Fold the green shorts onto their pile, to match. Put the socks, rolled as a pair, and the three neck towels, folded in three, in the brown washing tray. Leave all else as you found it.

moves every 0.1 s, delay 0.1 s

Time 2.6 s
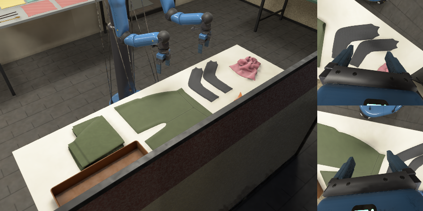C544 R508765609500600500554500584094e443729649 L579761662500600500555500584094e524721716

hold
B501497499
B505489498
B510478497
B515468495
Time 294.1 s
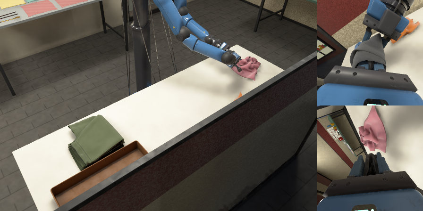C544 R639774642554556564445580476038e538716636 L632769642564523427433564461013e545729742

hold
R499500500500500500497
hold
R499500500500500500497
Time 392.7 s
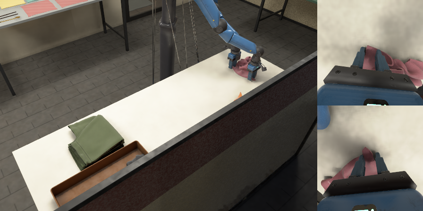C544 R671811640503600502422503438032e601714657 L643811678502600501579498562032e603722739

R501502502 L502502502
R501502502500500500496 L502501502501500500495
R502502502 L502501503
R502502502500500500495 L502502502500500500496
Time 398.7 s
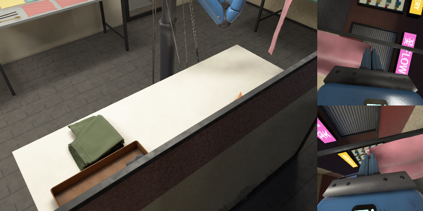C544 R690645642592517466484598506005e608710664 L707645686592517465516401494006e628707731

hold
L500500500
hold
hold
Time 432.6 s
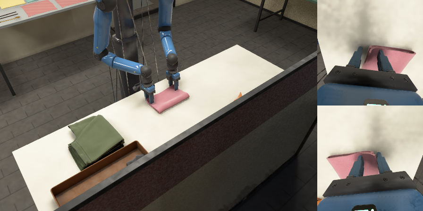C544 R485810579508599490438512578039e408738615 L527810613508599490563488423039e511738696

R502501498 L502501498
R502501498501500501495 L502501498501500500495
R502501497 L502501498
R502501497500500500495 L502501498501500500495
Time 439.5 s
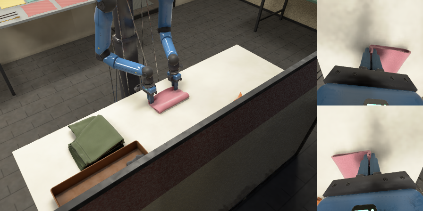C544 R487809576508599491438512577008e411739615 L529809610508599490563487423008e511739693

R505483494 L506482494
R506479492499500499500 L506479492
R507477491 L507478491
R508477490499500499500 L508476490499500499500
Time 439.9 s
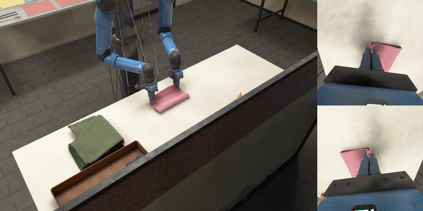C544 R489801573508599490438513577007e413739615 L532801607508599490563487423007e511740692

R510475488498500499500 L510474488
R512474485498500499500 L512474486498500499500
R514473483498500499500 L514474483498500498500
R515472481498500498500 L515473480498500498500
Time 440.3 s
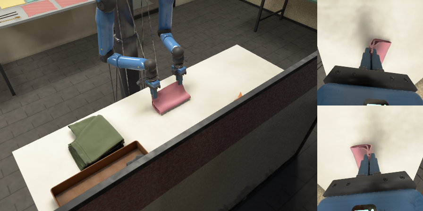C544 R494790567510599488438516577007e417740613 L536790601509599488562484423007e511741686

R516472479498500498500 L517472479498500498500
R518472478497500498500 L518471478497500497500
R519471477496500497500 L519471477496500496500
R519471476495500496500 L520471476495500496500
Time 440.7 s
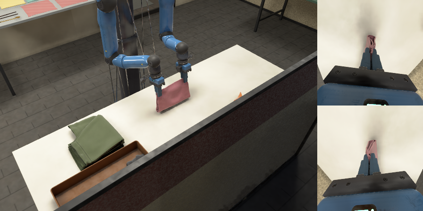C544 R502777558513598484439521576007e427741608 L544777592513598484561479424007e513741676

R521470475494500496500 L520470475495500495500
R521470474493500496500 L521471474494500495500
R521472473493500495500 L522472473494500495500
R522474473494500495500 L522474473494500495500
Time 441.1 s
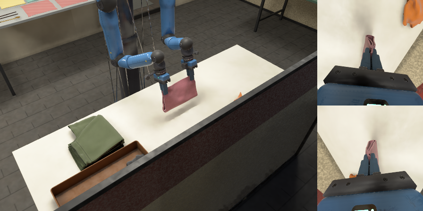C544 R511765547519595475440531574007e437741602 L553764581519595476560469426007e517741665

R522477473494500495500 L522477473494500495500
R522480473494500495500 L522480473494500495500
R522483473494501495500 L522483473494500495500
R522486474493501495500 L521486473493500495500
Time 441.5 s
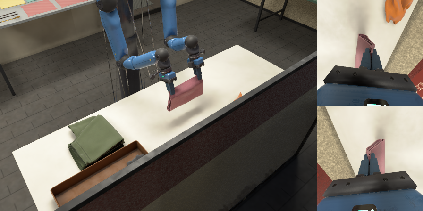C544 R520755534526591468443541571007e446739595 L563755569526591468557459429007e522739654

R521488474493500494500 L521488474493500494500
R520490475494499494500 L520489475494500494500
R519491476494500495500 L519491476494500495500
R518492478494500496500 L518492477494500496500
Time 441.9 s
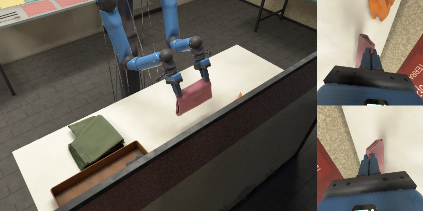C544 R530750523533585460446552567006e453737589 L572750557533586460554448433007e525737647

R517494480495500496500 L517493480495500496500
R516494481496500496500 L516495481496500496500
R513495483496500497500 L514496483496500497500
R511497486496500497500 L511497486496500498500
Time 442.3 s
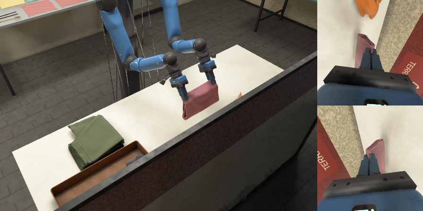C544 R537748514537581454449559563006e458735585 L579748548537581455551441437007e528735641

R506498492 L506498492
L501499498499500499500
L500499501
hold
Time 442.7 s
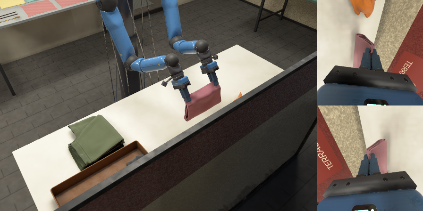C544 R539747511539579452450561561006e459734583 L582747545538579453550439438007e530733639

R500500500
hold
R500500500
hold
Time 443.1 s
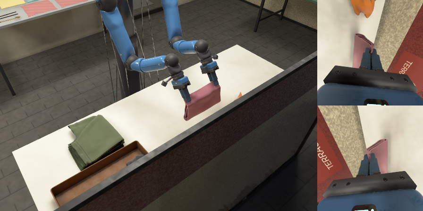C544 R539747511539579452450561561006e459734584 L582747545538579452550439438007e529734639

hold
hold
B500498500
B500494499
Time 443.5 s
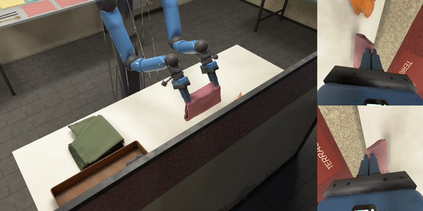C544 R539747511539579452450561561006e459734584 L582747545538579452550439438007e529734639

B501488499
B501481498
B501475497
B502469497
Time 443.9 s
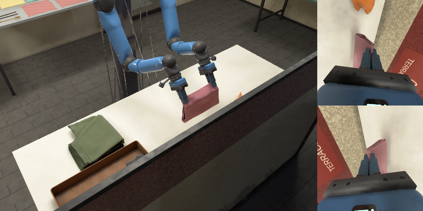C544 R535747507538579452451561562006e455734580 L577747541538579452550439438007e526734636

B502463497
B502458496
B502453495
B503449495
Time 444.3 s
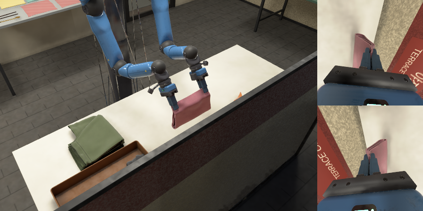C544 R520747494538579452451561562006e443734570 L563747528537579452549439438007e514734625

B503445494
B503442494
B502439494
B503436494
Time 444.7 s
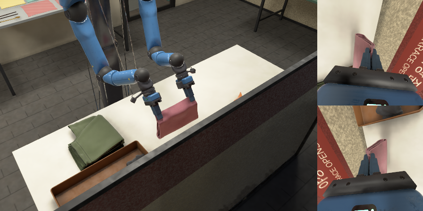C544 R498747477537579451452561563006e423734554 L542747509537579451548439437007e495734608

B503435493
L499499500 B503435493
B503435493
B503435494
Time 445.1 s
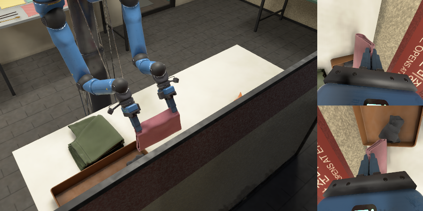C544 R473747457536579450454561564006e400734536 L517747489536579450546439436007e473734588

B503436494
B503439494
B503441494
B503443494
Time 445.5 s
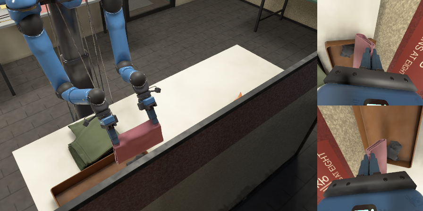C544 R448747438535579450455561565006e376734519 L493747469535579450545439435007e450734570

B503447494
B502452495
B502456496
B502461496
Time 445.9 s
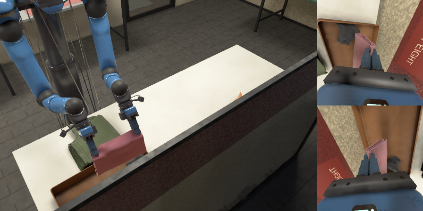C544 R427748423534579449456561566006e356734505 L472747453534579449544439434007e431734554

B502467496
B501473497
B501479498
B501485499
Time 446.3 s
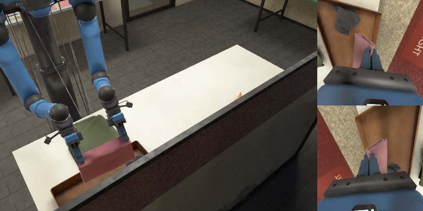C544 R415747415534579449457561566006e343734496 L460747444534579449543439434007e419734544

B500491499
hold
hold
hold
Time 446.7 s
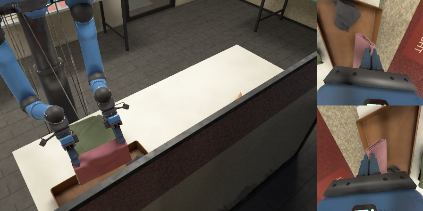C544 R412747413534579449457561566006e339734493 L457747442533579449543439434007e415734542

hold
hold
hold
R499500500 L499500500
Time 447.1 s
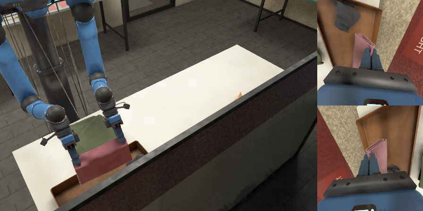C544 R412747413533579448457561566006e340734494 L458747443533579449543439434007e415734542

R500504501e500505500 L500504501e500505500
R500511501e500512500 L500511501e500512500
R500516500e500517500 L501516501e500517500
R500513500e500514500 L500514500e500514500
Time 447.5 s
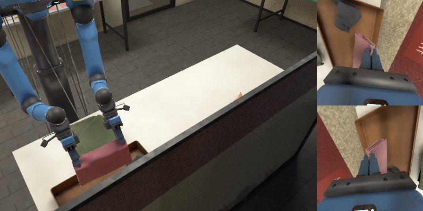C544 R412751413533579448457561566006e339736494 L457751443533579449543439434007e415736542

R500506500e500507500 Le500507499
R500501500
L500499500
hold
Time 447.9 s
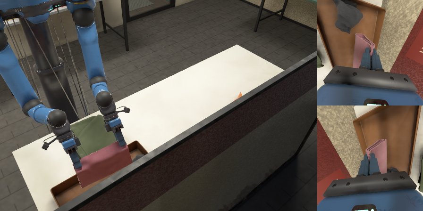C544 R412754413534579448457561566006e339740493 L457753442533579449543439434007e415740542

hold
hold
hold
hold
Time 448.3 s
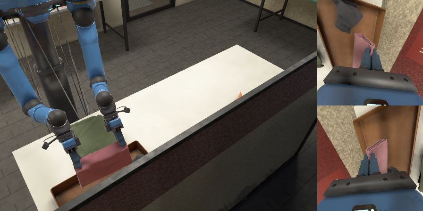C544 R412754413534579448457561566006e339740494 L458753442533579449543439434007e415740542

R500499493499500499500 L499500495499500499500
R501499486498499499500 L499500489498499499500
R501500481498499498500 L499500484498499499500
R502501479498499498500 L500500482498499498500
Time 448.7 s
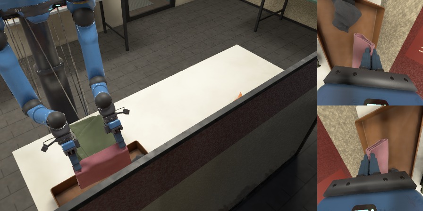C544 R412754409535578448457563565006e340740492 L457754439534578448543437435007e415739541

R503501478497499498500 L500502481498498498500
R503502478497498498500 L500502481497498498500
R503503477497498498500 L501502481496498497500
R503503476497498497500 L501504480496498497500
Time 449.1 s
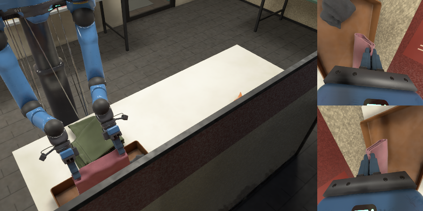C544 R414755399538575446457566561006e341738488 L457755431538575446543434438007e415737536

R504505477496498497500 L502506479496499497500
R505506477496498497500 L503507480496498497500
R507508478496498497500 L505508481496498497500
R508509479496498497500 L506509482496498497500
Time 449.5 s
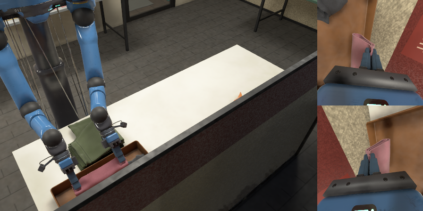C544 R416758389543571444458571557006e342735483 L459758422543570443542429444007e415734531

R509512482496498497500 L507511483496498498500
R510514484496499497500 L509515485496499498500
R511520485496500497500 L511521485496499497500
R512525486496500498500 L512526486497500497500
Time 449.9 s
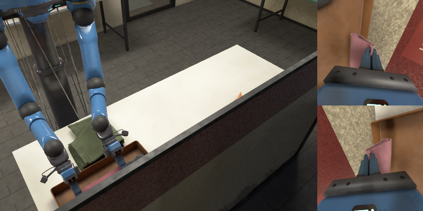C544 R420764380547566441460575552006e344733479 L462764414547566441541425448007e416732527

R509528490497500498500 L509528490498500498500
R504528496499500499500 L505527496499500500500
R495526507503500502500 L496525507503500503500
R488523517507500505500 L488523517507500505500
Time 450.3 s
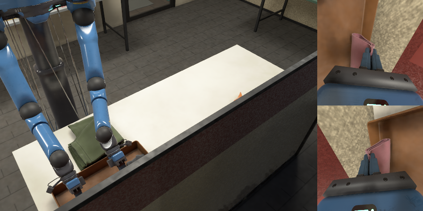C544 R423776377547564440460577551006e346730475 L465776410547564440540423450007e418728523

R483521522508500507500 L483522522508500506500
R482520523509500507500 L482520522508500507500
R483521522509500507500 L482521522509500508500
R484520520509500508500 L484520520510500508500
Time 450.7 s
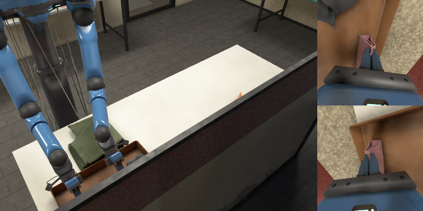C544 R416786386541576449454566560006e344733479 L458786420540575448547434441007e416731526

R485519519510500508500 L485520519510500507500
R486518518509500507500 L486518517509500507500
R487518516508500506500 L487517516508500506500
R489518515508500506500 L489517515507500506500
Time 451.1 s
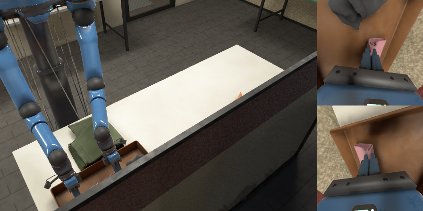C544 R409794394532585459447552567006e342734481 L452794427532586459553448433007e415733528

R490517514507500506500 L490517514507500506500
R491516512506500505500 L491516513507500505500
R492515510506500505500 L492515510506500504500
R492514509506500505500 L493514509505500504500
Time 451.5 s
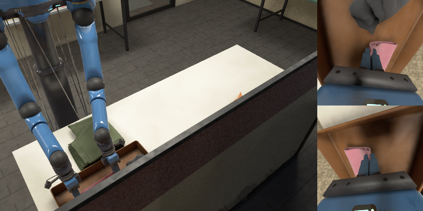C544 R405802400525591468444541572006e342734481 L447802433525591468556460428007e415733528

R494512508505500504500 L493512508504500504500
R495510507504500503500 L495510507504500504500
R497506505 L497506504
hold
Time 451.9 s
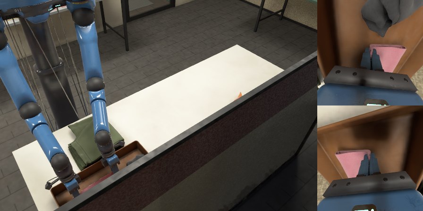C544 R403807403520594474442533574006e343734480 L445807436520594474558467426007e415732527

hold
hold
R498500502502500501505 L498500502502500501504
R496500503503500502516 L497499504503500502515
R496499504504500503500 L496499504503500502500
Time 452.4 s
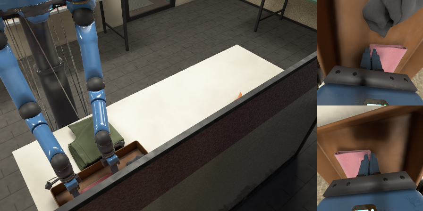C544 R402807404520595475442532575006e343734480 L445807437520595475559468426007e415732527

R496499504504500503527 L496499505503500502526
R496498504503499503500 L496498505504500503500
R496498505503499503525 L497498504504500503516
R497498505504500502500 L497498504504500503500
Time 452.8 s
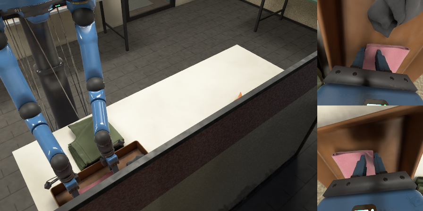C544 R400807405516597480440526576033e343733479 L443807439516597480560474424033e415731527

R497497504504500502506 L497497505503500503506
R497495503503500503500 L498495503503500502500
R499492501502500502503 L498492502503500502503
R500484500501500501500 L499484500
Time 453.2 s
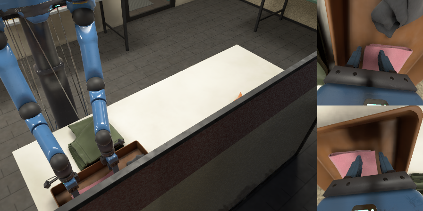C544 R399805407512598485439520577049e344732478 L442805441513598485561480423049e416731525

R500477500501500501500 L501477500
R501472500501500501503 L501472499
R502470499501500501504 L501470499501500501504
R502470498 L501471498
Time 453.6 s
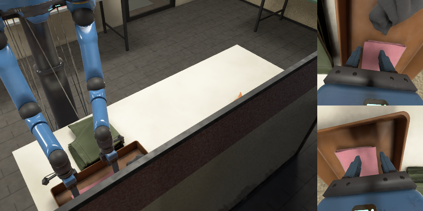C544 R399796407511598486439517577055e344732478 L442796440511598486561482423052e416731526

R501472498 L502472498
R502471497 L502471497
R502470497500500500504 L503470497500500500503
R503468497 L503468497
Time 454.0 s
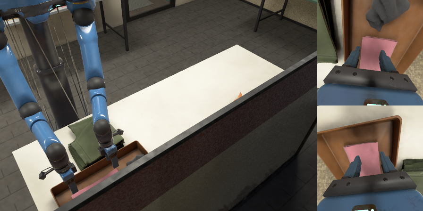C544 R400783406510599487439517577056e345731477 L442783439510599487561483422056e417730525

R503470497 L502470497
R502482498 L501482498
L501495500
hold
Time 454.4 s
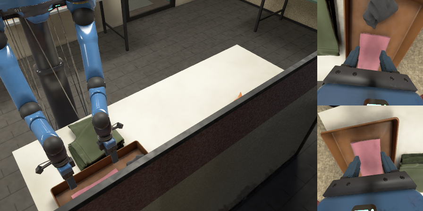C544 R401772405510599487439517577060e347729475 L443772438510599486561483422059e418728522

hold
hold
B500504500
B499510501
